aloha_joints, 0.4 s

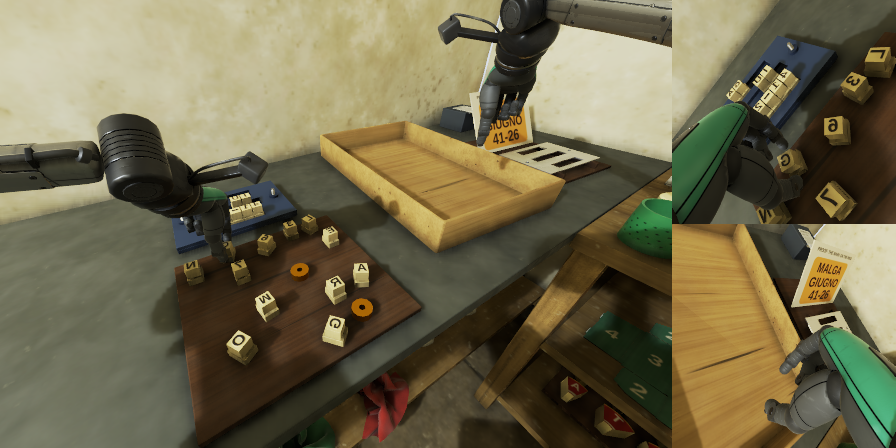R joints 135 21 -110 41 87 -73 43, 792 -257 162, -1 -2 -100, 92 -40 0, 20, tips 16 22 124, 15 71 126, 7 43 74, -10 41 66, -22 39 60. L joints 145 57 -119 117 69 -71 77, 590 215 40, -1 0 -100, -97 -23 1, 20, tips 15 -22 124, 15 -72 125, 6 -43 74, -10 -40 66, -22 -39 60. Torso joints 78. Base. Head 3 14. Camera 262 5 327, 81 5 -59, 5 -100 -2
[2.533, 0.998, -2.079, 2.046, 1.212, -1.235, 1.339, 0.21, 0.015, -0.022, 0.124, 0.015, -0.072, 0.125, 0.006, -0.043, 0.074, -0.010, -0.040, 0.066, -0.022, -0.039, 0.060, 2.363, 0.362, -1.913, 0.708, 1.519, -1.272, 0.747, 0.21, 0.016, 0.022, 0.124, 0.015, 0.071, 0.126, 0.007, 0.043, 0.074, -0.010, 0.041, 0.066, -0.022, 0.039, 0.060, 0.078, 0.000, 0.000, 0.000, 0.049, 0.248]

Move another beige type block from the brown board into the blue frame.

[2.533, 0.999, -2.079, 2.046, 1.212, -1.235, 1.339, 0.13, 0.015, -0.027, 0.124, 0.015, -0.066, 0.125, 0.006, -0.043, 0.074, -0.010, -0.040, 0.066, -0.022, -0.039, 0.060, 2.363, 0.363, -1.913, 0.708, 1.519, -1.272, 0.747, 0.21, 0.016, 0.022, 0.124, 0.015, 0.071, 0.126, 0.007, 0.043, 0.074, -0.010, 0.041, 0.066, -0.021, 0.039, 0.060, 0.078, 0.000, 0.000, 0.000, 0.049, 0.248]
